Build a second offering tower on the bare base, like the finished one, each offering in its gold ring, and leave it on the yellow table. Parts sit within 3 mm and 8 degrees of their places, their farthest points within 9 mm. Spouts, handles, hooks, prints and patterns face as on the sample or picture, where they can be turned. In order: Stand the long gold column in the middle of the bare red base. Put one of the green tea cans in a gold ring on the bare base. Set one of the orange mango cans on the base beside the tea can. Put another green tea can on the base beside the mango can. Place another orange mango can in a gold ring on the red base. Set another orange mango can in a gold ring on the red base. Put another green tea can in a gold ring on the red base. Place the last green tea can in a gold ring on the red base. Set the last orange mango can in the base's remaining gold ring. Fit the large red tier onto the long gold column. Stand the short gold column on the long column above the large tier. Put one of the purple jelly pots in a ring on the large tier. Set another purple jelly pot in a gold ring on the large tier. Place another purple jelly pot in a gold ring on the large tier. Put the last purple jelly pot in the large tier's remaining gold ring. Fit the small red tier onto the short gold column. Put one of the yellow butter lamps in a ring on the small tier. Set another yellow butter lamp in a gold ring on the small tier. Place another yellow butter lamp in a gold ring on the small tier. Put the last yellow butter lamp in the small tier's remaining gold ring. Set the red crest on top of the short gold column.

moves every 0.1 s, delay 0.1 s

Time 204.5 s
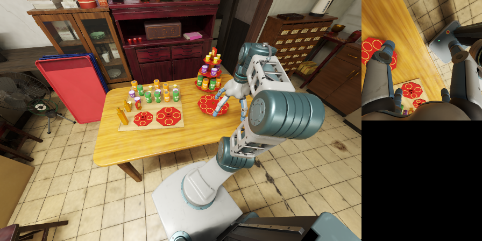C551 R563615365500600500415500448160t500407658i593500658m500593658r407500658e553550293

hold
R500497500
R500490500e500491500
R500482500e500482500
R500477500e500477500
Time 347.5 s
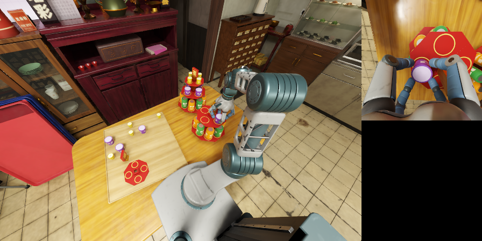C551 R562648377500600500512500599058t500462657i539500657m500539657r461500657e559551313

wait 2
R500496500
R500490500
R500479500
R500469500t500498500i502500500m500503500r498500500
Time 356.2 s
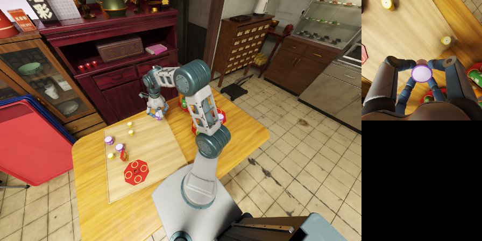C551 R466654388499600500590501544045t500468657i532500657m500532657r468500657e510559341

R550474508499508499500
R550474508499509499500
R551474509500509500500
R551474509500508500500e530496488
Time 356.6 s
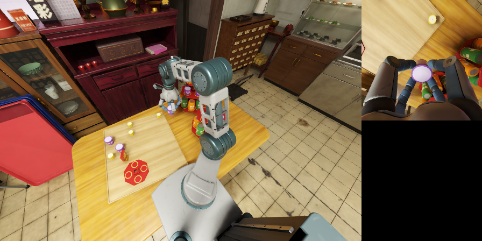C551 R487642392500600500595500533045t500468657i532500657m500532657r468500657e524554336

R551475508500508499500e527497490
R550475508500509499500
R549474508500509500500
R550474509499508500500
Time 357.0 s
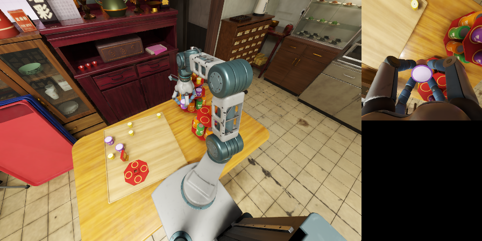C551 R509632395500600500598500520045t500468657i532500657m500532657r468500657e536553331

R551475509499508499500
R551479509500509499500
R550483508500509500500
R544494507500508500500
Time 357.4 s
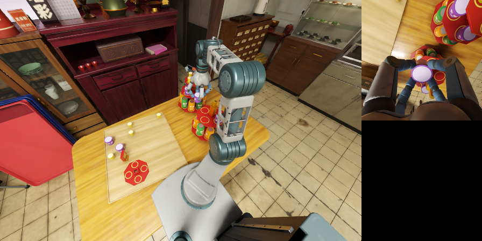C551 R530622399500600500600500508045t500468657i532500657m500532657r468500657e544552329

R536508506500507499500
R521526504500506499500
R510539502500505499500
R503544500500504500500e504505507
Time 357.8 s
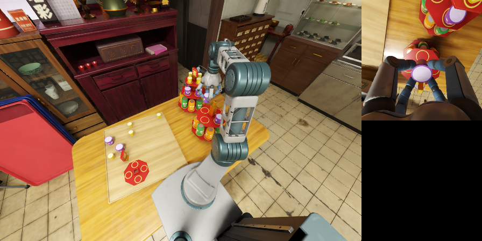C551 R543628401500600500600500498045t500468657i532500657m500532657r468500657e548553330

R500541500e504506507
R500530499
R499518500
R499507500
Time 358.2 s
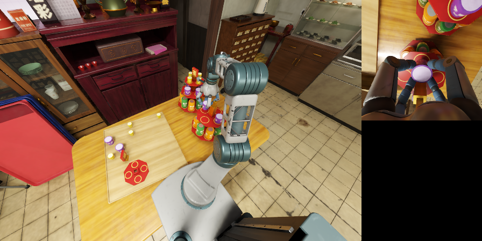C551 R543643401500600500600500496045t500468657i532500657m500532657r468500657e549555333

hold
R500500500
hold
hold
R500503500
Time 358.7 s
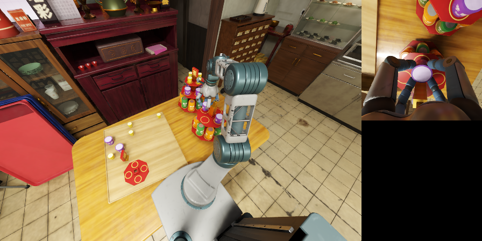C551 R543645401500600500600500496045t500468657i532500657m500532657r468500657e549555334

R500507500500501500500
R499508500
R499506500
R500504500
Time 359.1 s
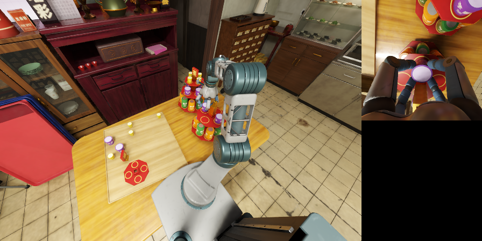C551 R543647401500600500600500495045t500468657i532500657m500532657r468500657e549555335

R500503500t500505498i491500497m500491497r509500497
R500502500t500502499i497500499m500497499r503500499
Rt500499500i501500500m500501500r499500500
Rt500497500i503500500m500503500r497500500
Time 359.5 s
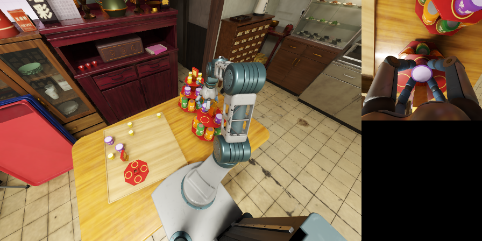C551 R543648402500600500600500495047t500467657i533500657m500533657r467500657e549556335

Rt500495500i505500500m500505500r495500500
Rt500494500i506500500m500506500r494500500
Rm500504500
hold
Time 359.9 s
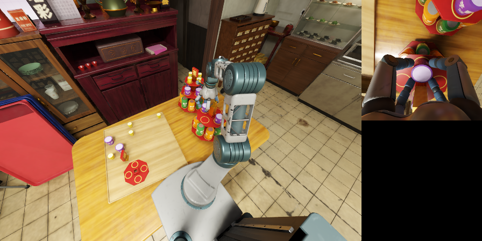C551 R543648402500600500600500495058t500462657i538500657m500539657r462500657e549556335

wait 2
R500496500
R500490500
R500479500
R500469500t500497500i503500500m500503500r497500500
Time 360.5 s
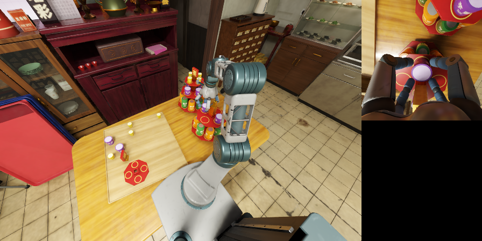C551 R543647402500600500600500495060t500460657i540500657m500539657r460500657e549555335

R500457500500498500500
R500449499500497500500i502500500
R498448499500495499500
R494453498500493499500
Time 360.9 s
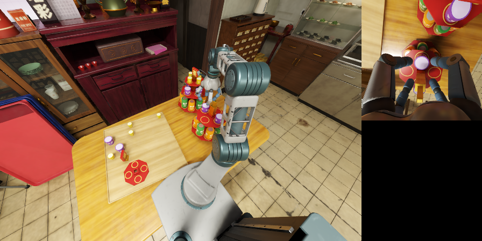C551 R543630401499600500600501497065t500458657i542500657m500542657r458500657e548553330

R482464493499491500500e496498495
R470475488499490500500e495498493
R458487483499488500500
R449497481500487500500
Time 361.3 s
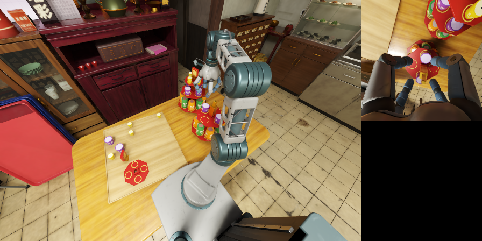C551 R536614399500600500600500509066t500457657i542500657m500542657r457500657e546552327

R446505480500486500500
R447509479500485500500
R448512479499485500500
R448514480499486500500
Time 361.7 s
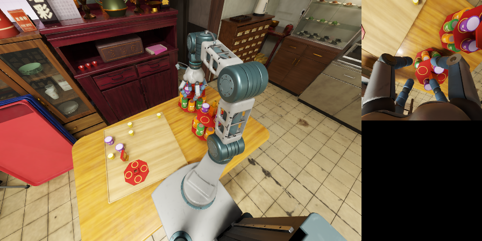C551 R515615390500600501596500529066t500457657i542500657m500542657r457500657e541550323

R449516480500486501500
R449517480500486501500
R450517480500486501500
R449518480500485500500
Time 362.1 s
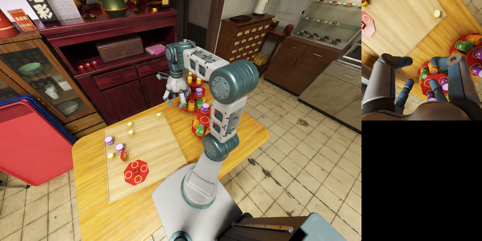C551 R493621381500600500588500548066t500457657i542500657m500542657r457500657e535550323

R450519480500485500500
R450520480500486501500
R450521481499486501500
R451521481500486501500e471507511
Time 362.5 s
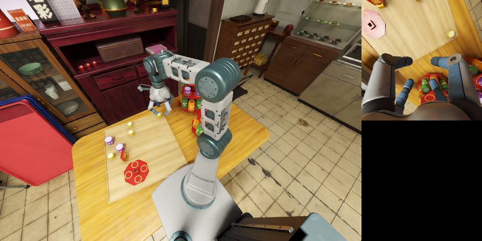C551 R472629373500600500575499566066t500457657i542500657m500542657r457500657e525550326

R450521481500485501500
R452521480500485501500
R450522481500486500500
R450523481500486500500
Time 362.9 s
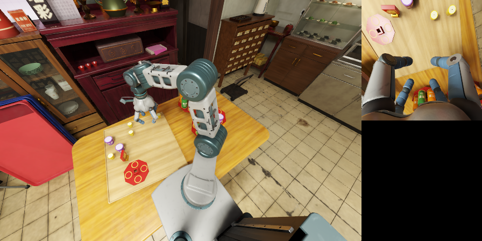C551 R451638364500600500560500580066t500457657i542500657m500542657r457500657e511554330

R452523481500486501500
R452523481500486501500
R452525481500486501500
R452526481500486501500
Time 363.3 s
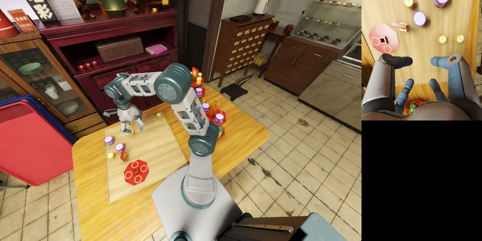C551 R431648356501600500542500591066t500457657i542500657m500542657r457500657e493558331

R454527482500488501500e460521499
R455529482501490501500e459524497
R458533483501492501500
R462536485500494501500
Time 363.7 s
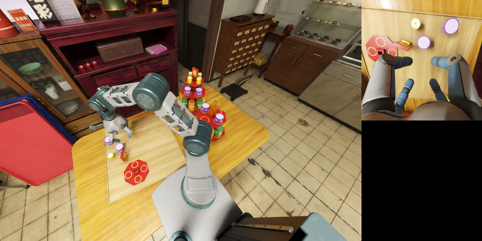C551 R411660348500600500525500597066t500457657i542500657m500542657r457500657e475567331

R474537491500496501500
R486535496
R496526499500499501500
R500517500
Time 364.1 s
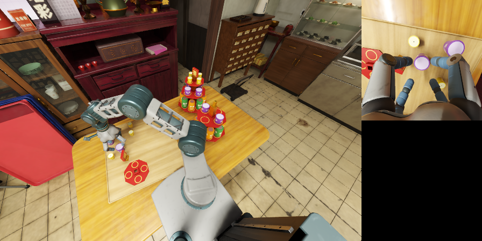C551 R399675343500600500519500598066t500457657i542500657m500542657r457500657e462576330

R501508501
hold
R500500500
hold
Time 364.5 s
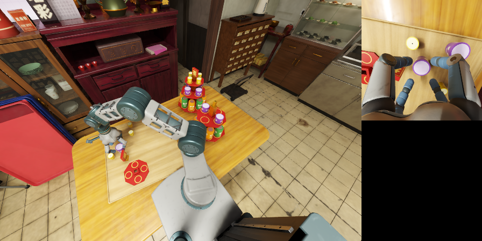C551 R399680343500600500518500598066t500457657i542500657m500542657r457500657e460578330

hold
R500504500500493500500
R500507500500487500500
R500507500500489500500
R501506500
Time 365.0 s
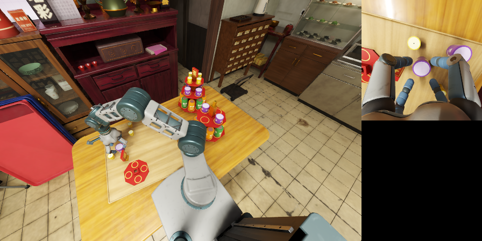C551 R399681343500600500509500600066t500457657i542500657m500542657r457500657e460579330

R501508500
R500511500
R500511500t500503500i495500499m500495499r505500499
R500509500t500502500i498500500m500498500r502500500
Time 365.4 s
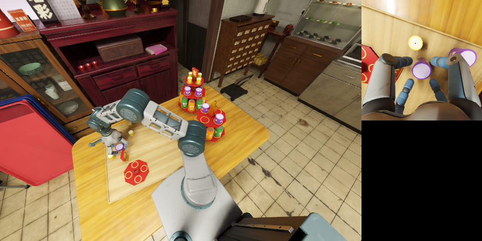C551 R399685343500600500505500600066t500457657i542500657m500542657r457500657e459581331

Rt500502499i495500499m500496499r504500499
Rt500499500i501500500m500501500r499500500
R500500500t500502499i496500499m500496499r504500499
Rt500503501i497500501m500497501r503500501
